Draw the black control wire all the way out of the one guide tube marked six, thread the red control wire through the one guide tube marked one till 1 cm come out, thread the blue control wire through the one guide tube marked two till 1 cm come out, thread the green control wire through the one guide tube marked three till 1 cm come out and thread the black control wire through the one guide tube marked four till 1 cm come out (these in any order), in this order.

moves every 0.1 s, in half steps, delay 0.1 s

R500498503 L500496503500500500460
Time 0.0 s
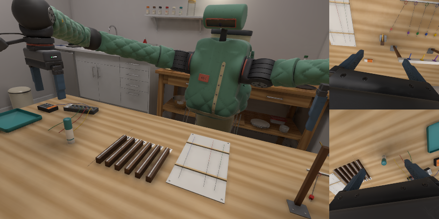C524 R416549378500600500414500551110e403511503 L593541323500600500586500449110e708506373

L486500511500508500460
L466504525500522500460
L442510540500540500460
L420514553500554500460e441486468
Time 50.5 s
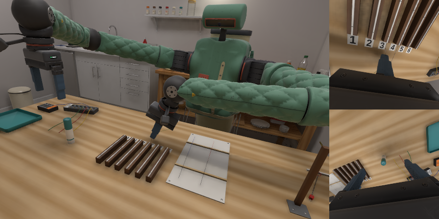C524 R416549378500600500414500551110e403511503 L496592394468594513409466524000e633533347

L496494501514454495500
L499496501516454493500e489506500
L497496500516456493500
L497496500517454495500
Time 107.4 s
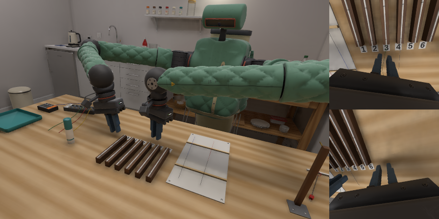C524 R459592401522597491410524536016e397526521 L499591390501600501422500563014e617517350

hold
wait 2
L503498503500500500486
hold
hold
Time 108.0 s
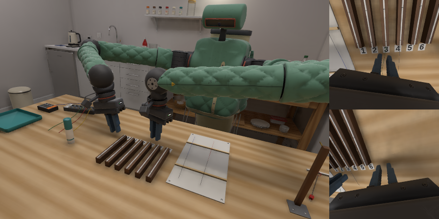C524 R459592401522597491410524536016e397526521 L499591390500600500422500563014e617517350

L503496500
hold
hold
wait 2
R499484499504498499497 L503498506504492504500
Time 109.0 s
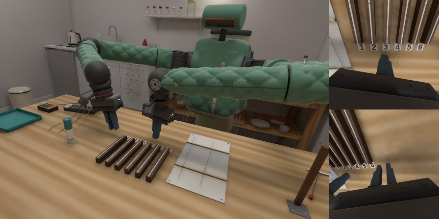C524 R458588399525597497410524536013e397523518 L499591392496600504416494553000e620518349

R532466464521496493500e525494411 L511496523508472511500
R547480465521496493500e527498413 L514498520508474514500
R555488474521496493500e528500417 L520500517505474520500
R564494480521496493500e529504418 L524500516500476525500
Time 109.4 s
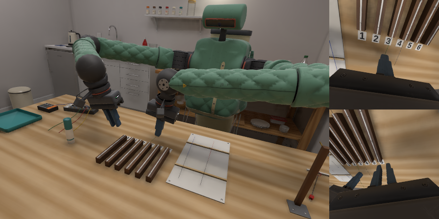C524 R463581392530595512410524537013e402520504 L501591397486599509407484534000e626520348

R565500487521496493500e529508424 L525500517494480528500
R565504495521494493500 L521496524497478525500
R566506499521494493500 L518492533501472524500
R565508504520496492500 L514490540504470518500
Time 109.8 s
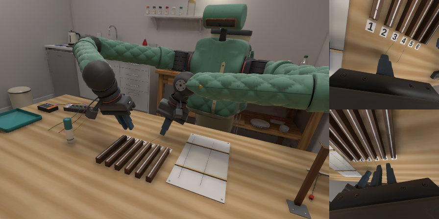C524 R476581389534590528410522537013e407520490 L505591400467594504408467519000e637523348

R565510509520496492500 L511490545503472514500
R561514516521496493500e523520452 L512492547501478510500
R561516522520496495500e523516455 L514496545500486506500
R551514526517496495500 L515498538500498503500
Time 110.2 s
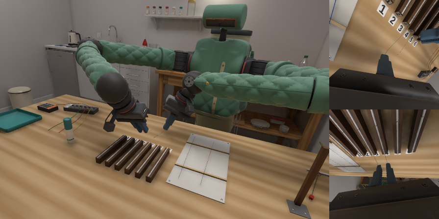C524 R489584391537583542410522538013e411523480 L508590409457590498410457500000e640525348

R538510527514496495500 L512500530501506501500
R524508522511498494500 L510500519503508500500
R514504514507500496500 L506500509501508499500
hold
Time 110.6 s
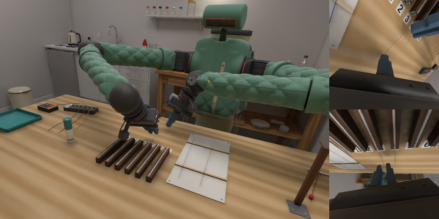C524 R498587395539576551410521538013e413526475 L511590415455590499410455501000e639526348

L500498503
hold
hold
R501498501
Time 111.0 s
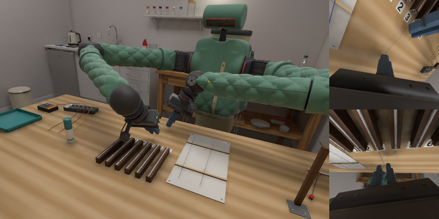C524 R498587396540575552410521538013e413526475 L511590415456590500410456502000e639526348

hold
R500498503
L500498503
R500498503
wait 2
R508512509499498501500
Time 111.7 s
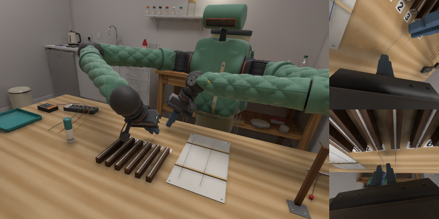C524 R498587396540575552410521538013e413526476 L511590415456590500410456502000e639526348

R514524514499496501500
R513528516499496501500
R510520513e506514489
R507512510499498501500e504504493
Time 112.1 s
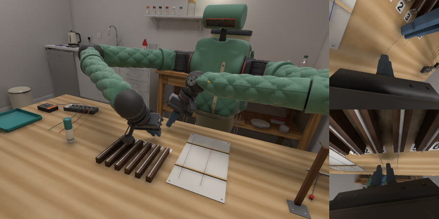C524 R500592398538576552409521536013e413528475 L511590415456590500410456502000e639526348

R504502504 Le500500500
hold
hold
R501500501500500500487
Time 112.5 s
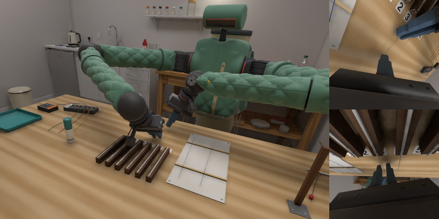C524 R501593399537577552409521535013e413528475 L511590415456590500410456502000e639525348

R501498501
hold
hold
hold
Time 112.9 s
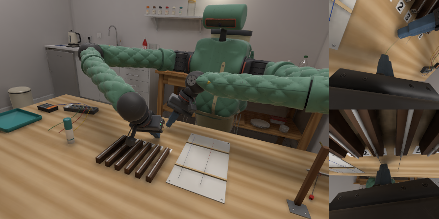C524 R501594399538576552409521535000e414528475 L511590415456590500410456502000e639525348

hold
L496498504503490497500
L491498506506478494500
R500498503500502500500 L487498507509470494500
L487498507509466494500
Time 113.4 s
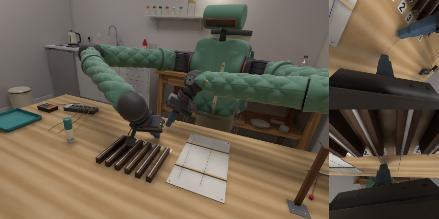C524 R501593399537576552409521535000e413528475 L510590416458591499409458495000e636525348

L487498507510464493500
R501496501501502499500 L487496507510466493500
L487496507511466494500
L487498504511466497500e472506502
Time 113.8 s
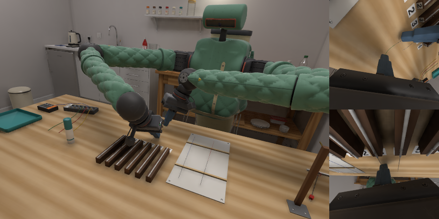C524 R501593399538576552409521537000e413528475 L507590417463593495412463469000e629525348

L487498504511464497500
L487498504511464497500
R503498503500502500500 L484498504508464500500
L483500503501464501500
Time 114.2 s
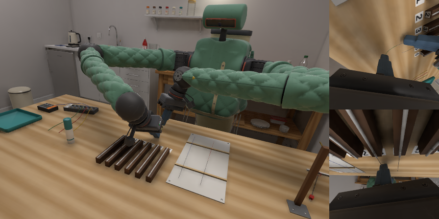C524 R501593399539576552409521537000e413528476 L504590417467594494422469445000e623525348

R503496500500502500500 L484500501497462503500
L484502501496462504500
R501496501 L483502500497464506500e463502505
L483502500496464504500
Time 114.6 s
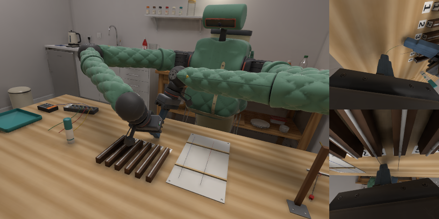C524 R501593399539576552410521538000e413528476 L500591417468593485440468426000e616525349

L486498500496472504500
L489498500496480504500
R503498500500500500500 L496498499497488503500
hold
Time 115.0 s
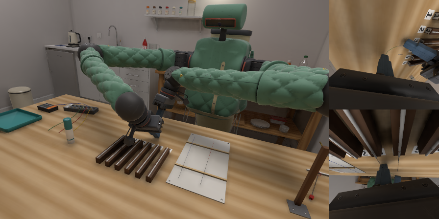C524 R501593399539576552410521538000e413528476 L497591417469592476458464417000e609524350

hold
hold
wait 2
R504494501
hold
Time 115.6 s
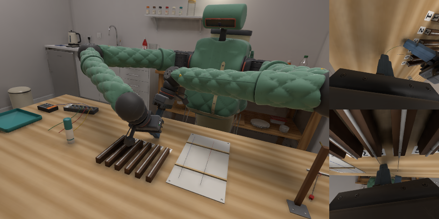C524 R501594399539576552410521538000e413528476 L497591417469592475460464416000e608524350

R503496500
hold
hold
R504496501501510499500 L493500499490488501500
R504496501503518497500 L486502497482478501500
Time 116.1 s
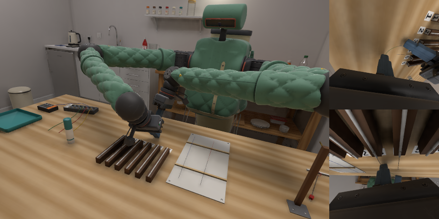C524 R501593399539576552410521538000e413528476 L497591417469592475460464416000e608524350

R501496501504522499500 L480504497479472501500
R501498501504522499500 L483504497480474500500
R503496500 L490502498487484501500
R503496500501506499500
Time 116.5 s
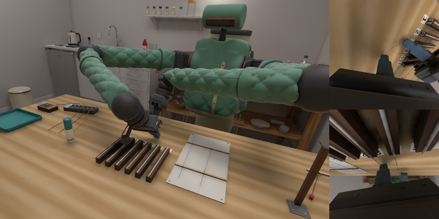C524 R501593399547574548416521550000e411529479 L493592416475587458474452416000e595522354

hold
R504498499 L504496501500500500500
hold
R501496501 L500498503
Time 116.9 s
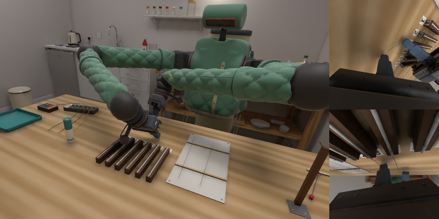C524 R501593399548574547417521552000e411530479 L493592416476586455477450417000e593521354

L501498501500502500500
R503496500499498501500 L507498504499512499500
R503498500499496501500 L511498506499524496500
R503496500499494501500 L515496507501530496500
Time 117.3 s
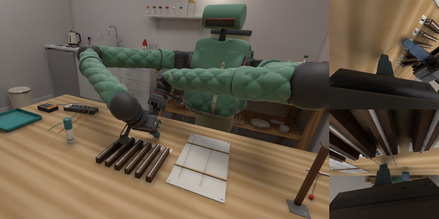C524 R501593399548574547417521551000e411530479 L493593416475586455474450418000e594521354

R503496500499494501500 L518494507503534494500e543496489
R503498500499494501500 L518496507503534494500e541496491
R501498501499494501500 L517496506503534494500e547498488
R501498501499492501500 L518496504504534496500
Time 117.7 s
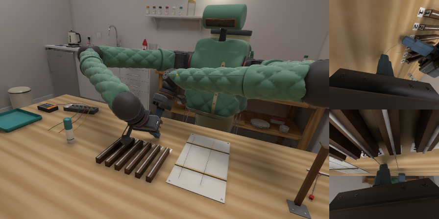C524 R501593399545575549414521547000e412530478 L496592417469587462453452426000e601519352

R501496501499492501500 L520496503503534497500
R503496500499494499500 L520496503499534496500
R501498501499494499500 L517496503494532497500
R500498503499492501500e507500487 L514496503493532499500
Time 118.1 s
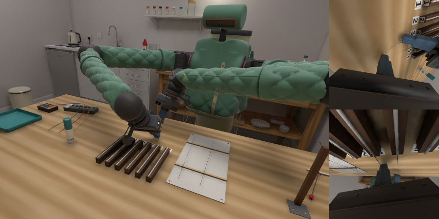C524 R501593399542575550412521542000e412530477 L500592418464589472435454440000e610518351

R501496501499492501500e512498480 L517496500493532499500
R503496500499492501500 L518496499492532500500
R501498501499492501500 L517498500492532500500
R501498501499494501500 L514498500492528500500
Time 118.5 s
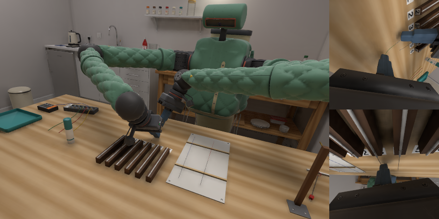C524 R501593399539576552410521537000e413528476 L503591418459588476422452459000e617516350

R501498501499496501500 L511496500494522500500
L507496501497514500500
R501496501500498500500 L504498501497506500510
L501498501500502500507
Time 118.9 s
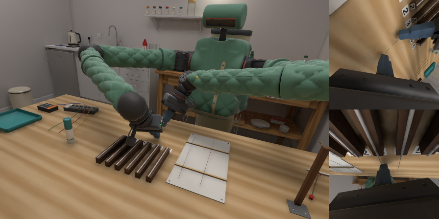C524 R501593399537577552408521534000e413528475 L505591418455587479417451474000e622516349

hold
L501498501500500500500
L501498501500500500520
R501498501
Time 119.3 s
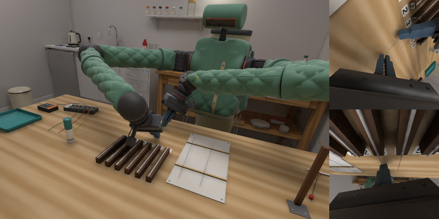C524 R501593399537577553408521533000e414528475 L505592417455587479417451475004e622516349

hold
hold
L501496504497500500500
L503490514487498498500
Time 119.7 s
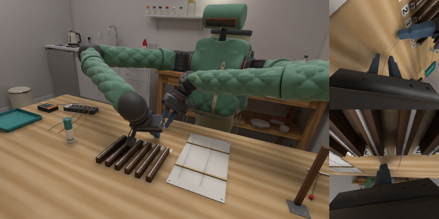C524 R501593399537577553408521533000e414528475 L505592417455587479417451475024e622516349

L503484525476498495500
L500482537466496494500e406454522
L498484541463496494500e392452530
L498490538466496494500e398458533
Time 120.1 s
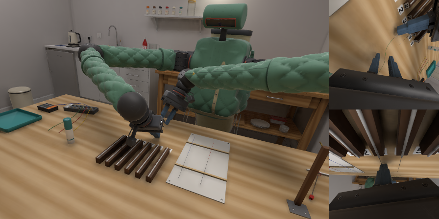C524 R501593399537577553408521533000e414529475 L505589422457584466416449482024e610509352

L500494531473498495500
L501496521483498497500
L503498509493498499500
L503498503
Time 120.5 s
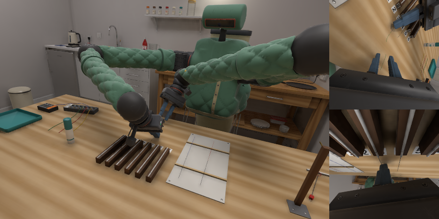C524 R501593399537577553408521533000e414529475 L504588428461577450414449490024e592502359

L504496501499500499500
L503496503
hold
L499498501501500499492
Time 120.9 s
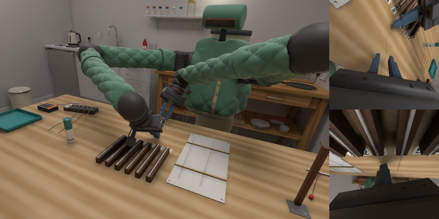C524 R501593399537577553408521533000e414529475 L505588428461577449414450490024e590501360

L496500501499498490500
L490504501496496479500
L486506503495494472500
L486506503496494467500
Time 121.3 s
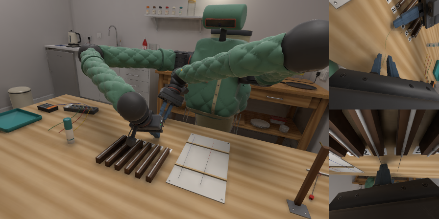C524 R501593399537577553408521533000e414529475 L503589429468579447410457490016e586500362

L490508501495494466500
L493512501495494466500
L496514501495494469500
L499516501496494470500
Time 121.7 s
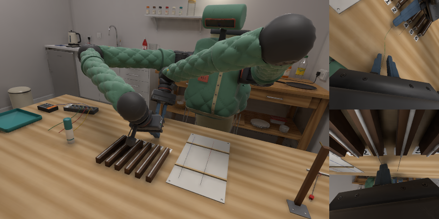C524 R501593399537577553408521533000e414529475 L500591429490582443403479487016e575498367

L500514500496494473500
L503510500496496479500e469504517
L503504500497498489500e480494514
L504500501499498496500e489484514
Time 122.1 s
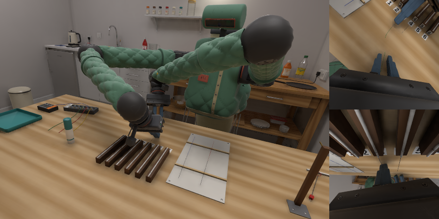C524 R501593399537577553408521533000e414529475 L500595429508580441401498483016e567498372

Le496490507
hold
L501498501
L501498501500500500484
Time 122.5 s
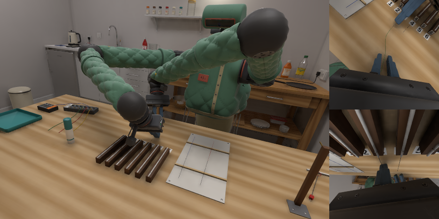C524 R501593399537577553408521533000e414529475 L500595429510580440402499483016e565495374

hold
hold
hold
hold
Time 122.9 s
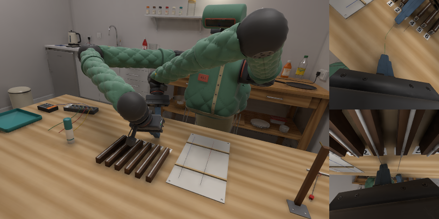C524 R501593399537577553408521533000e414529475 L500595429510580440402500483000e565495374

hold
R503496500500500500510
R503496500500500500507
hold
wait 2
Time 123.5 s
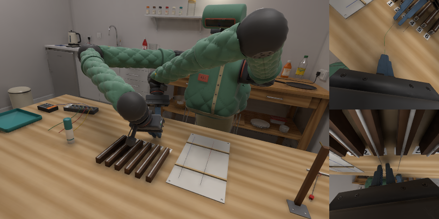C524 R501593399537576553408521533005e414529475 L500595429510580441402500483000e565495374

hold
R501498501499500501512
hold
hold
hold
